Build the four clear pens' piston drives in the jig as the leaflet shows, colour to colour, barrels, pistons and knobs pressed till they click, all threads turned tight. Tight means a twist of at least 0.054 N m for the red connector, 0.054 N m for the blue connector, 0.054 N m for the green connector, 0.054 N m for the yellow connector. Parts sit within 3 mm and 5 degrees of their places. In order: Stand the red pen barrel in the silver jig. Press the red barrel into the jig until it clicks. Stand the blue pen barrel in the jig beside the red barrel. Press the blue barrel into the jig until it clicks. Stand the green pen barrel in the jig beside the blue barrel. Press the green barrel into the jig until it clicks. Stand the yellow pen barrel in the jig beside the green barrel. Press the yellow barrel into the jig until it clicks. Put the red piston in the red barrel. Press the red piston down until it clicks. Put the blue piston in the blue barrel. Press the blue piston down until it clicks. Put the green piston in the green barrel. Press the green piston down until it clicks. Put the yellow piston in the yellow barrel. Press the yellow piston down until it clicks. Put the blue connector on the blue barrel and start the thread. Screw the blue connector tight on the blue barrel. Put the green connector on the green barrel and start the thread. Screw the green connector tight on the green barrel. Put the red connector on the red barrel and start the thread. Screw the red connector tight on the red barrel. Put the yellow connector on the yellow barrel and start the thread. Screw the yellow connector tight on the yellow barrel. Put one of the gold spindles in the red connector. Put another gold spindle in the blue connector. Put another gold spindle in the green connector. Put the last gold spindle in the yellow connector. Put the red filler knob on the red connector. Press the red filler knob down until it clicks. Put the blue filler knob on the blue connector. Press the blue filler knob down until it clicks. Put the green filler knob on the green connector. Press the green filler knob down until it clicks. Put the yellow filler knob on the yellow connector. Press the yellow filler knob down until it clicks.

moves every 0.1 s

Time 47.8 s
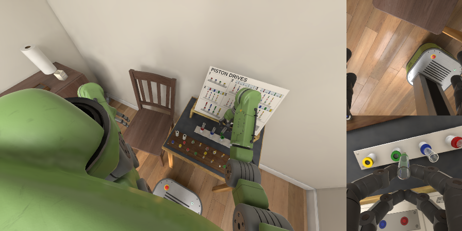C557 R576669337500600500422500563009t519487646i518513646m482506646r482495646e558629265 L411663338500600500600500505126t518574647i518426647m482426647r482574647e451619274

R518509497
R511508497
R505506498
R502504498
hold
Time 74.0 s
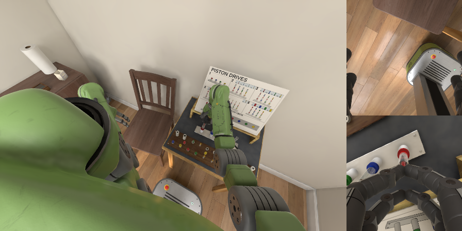C557 R550677352500600500436500577000t518495645i518506646m482507646r482495646e548626276 L412663338500600500600500505126t518574647i518426647m482426647r482574647e452619275

R501490497t500500499i500496498m500496498r500503498
R504487494t500494500i500504499m500504499r500495499
R512488483t500490501i500509500m500508501r500490501
R520490471i500509500m500508501r500490501
R527495462i500507501
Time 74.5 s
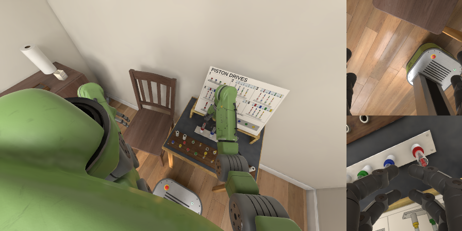C557 R556672344500600500436500576012t518485647i518514646m482514646r482486647e550629271 L412663338500600500600500505126t518574647i518426647m482426647r482574647e452619274

R532499458r500496500
R533504456t500499500
R533507456m500501500
R533511455
R532514456
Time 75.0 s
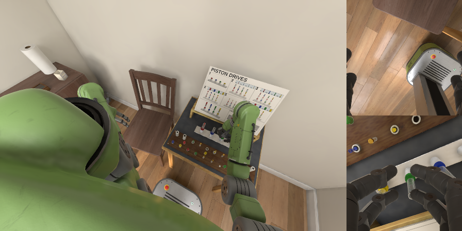C557 R572675323500600501436499576015t518484647i518516647m482516647r482484646e555638252 L411663338500600500600500505126t518574647i518426647m482426647r482574647e451619274

R532518457
R530522460e501509469
R526528465e499509472
R521531471e497509476
R514530480
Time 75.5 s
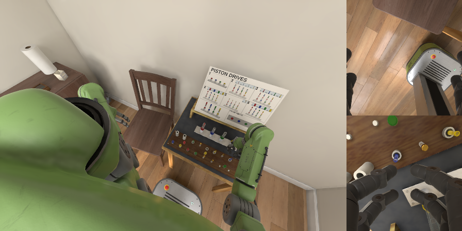C557 R587690303500600500436500576015t518484647i518516647m482516647r482484647e555644237 L411663338500600500600500505126t518574647i518426647m482426647r482574647e451619275

R508526489
R504521494
R501515497
R500509499
R500505499
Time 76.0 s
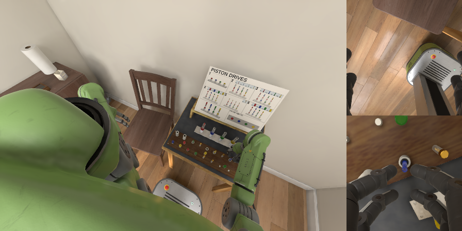C557 R589698301500600500436500576015t518484647i518516647m482516647r482484647e554646233 L411663338500600500600500505126t518574647i518426647m482426647r482574647e451619275

R500503499
R500501499
hold
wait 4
R499500500
hold
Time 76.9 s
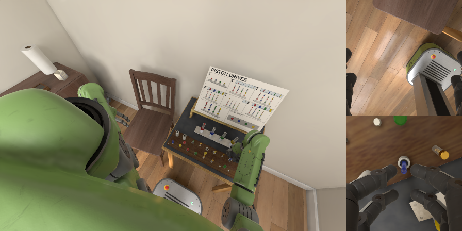C557 R589699302500600500436500576015t518484647i518516647m482516647r482484647e554646233 L411663338500600500600500505126t518574647i518426647m482426647r482574647e451619275

R500500499
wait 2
R500500499
R500501498t500503500i500497500m500497500r500503500
R500502498t500505500i500495500m500495500r500505500
Rt500505500i500495500m500495500
Rt500505500i500495500m500495500r500505500
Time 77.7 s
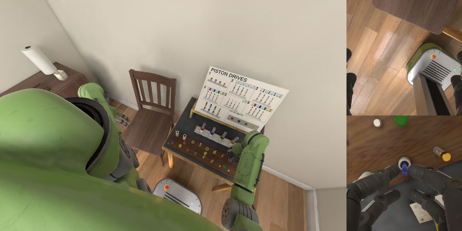C557 R589700301500600500436500576007t518488647i518512647m482512647r482488647e554646233 L411663338500600500600500505126t518574647i518426647m482426647r482574647e451619275

Rt500505500i500495500m500495500r500505500
Rt500505500i500495500m500495500r500505500
Rt500500499i500499500m500495500r500505500
Rt500502499i500496498m500498499r500502499
Rt500505497i500491496m500495497r500505497
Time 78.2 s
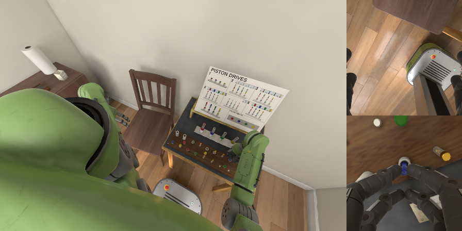C557 R589700301500600500436500576004t518490647i518510648m482507647r482493647e554646233 L411663338500600500600500505126t518574647i518426647m482426647r482574647e451619275

Rt500506498
Ri500493497
hold
hold
R500493499
